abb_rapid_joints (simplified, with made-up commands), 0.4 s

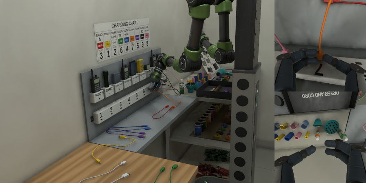R joints 44 -12 126 -20 -77 -131, 337 -489 218, 23 1 -97, 0 100 1, 21, tips 0 -19 129, 12 19 131, -12 19 131. L joints -41 11 81 -37 -98 -52, 499 -37 101, 30 -14 -94, 12 99 -11, 10, tips 0 14 128, 12 -15 129, -12 -13 131. Torso joints 816. Base. Camera -357 1669 646, 48 -83 -27, -87 -48 -6
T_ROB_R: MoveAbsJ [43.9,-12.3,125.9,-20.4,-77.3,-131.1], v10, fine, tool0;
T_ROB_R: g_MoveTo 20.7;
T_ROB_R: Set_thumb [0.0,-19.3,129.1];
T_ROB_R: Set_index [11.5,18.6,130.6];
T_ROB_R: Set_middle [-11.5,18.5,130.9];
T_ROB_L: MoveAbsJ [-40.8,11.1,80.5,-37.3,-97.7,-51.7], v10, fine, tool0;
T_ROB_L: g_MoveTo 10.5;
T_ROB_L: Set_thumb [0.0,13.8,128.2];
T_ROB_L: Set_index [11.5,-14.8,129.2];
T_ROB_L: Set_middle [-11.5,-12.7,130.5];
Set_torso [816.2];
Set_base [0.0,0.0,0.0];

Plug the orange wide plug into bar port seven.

T_ROB_R: MoveAbsJ [43.7,-12.1,125.7,-20.6,-77.4,-131.0], v10, fine, tool0;
T_ROB_R: g_MoveTo 20.9;
T_ROB_R: Set_thumb [0.0,-19.0,129.3];
T_ROB_R: Set_index [11.5,18.8,130.5];
T_ROB_R: Set_middle [-11.5,18.5,130.8];
T_ROB_L: MoveAbsJ [-40.1,13.0,77.9,-37.9,-97.1,-52.0], v30, fine, tool0;
T_ROB_L: g_MoveTo 0.0;
T_ROB_L: Set_thumb [0.0,-2.1,117.2];
T_ROB_L: Set_index [11.5,0.2,121.2];
T_ROB_L: Set_middle [-11.5,1.3,122.6];
